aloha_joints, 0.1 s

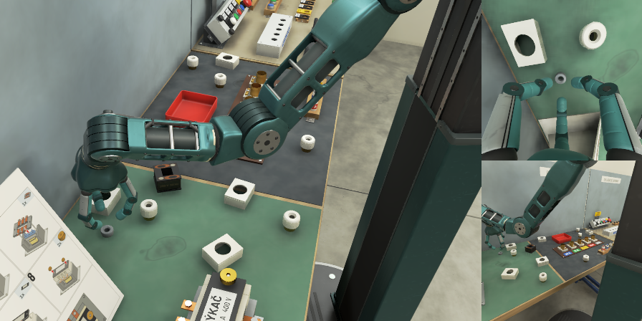R joints -18 33 72 -39 -94 -110, 571 84 58, -1 -1 -100, -51 86 0, 36, tips 0 -26 152, 23 13 153, -23 13 153. Torso joints 667. Base. Camera 423 771 749, -12 -77 -62, -99 10 8
[-0.309, 0.582, 1.258, -0.681, -1.639, -1.921, 0.24, 0.000, -0.026, 0.152, 0.023, 0.013, 0.153, -0.023, 0.013, 0.153, 0.667, 0.000, 0.000, 0.000]

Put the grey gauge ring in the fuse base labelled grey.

[-0.308, 0.574, 1.250, -0.677, -1.618, -1.906, 0.25, 0.000, -0.026, 0.152, 0.023, 0.013, 0.152, -0.023, 0.014, 0.153, 0.667, 0.000, 0.000, 0.000]
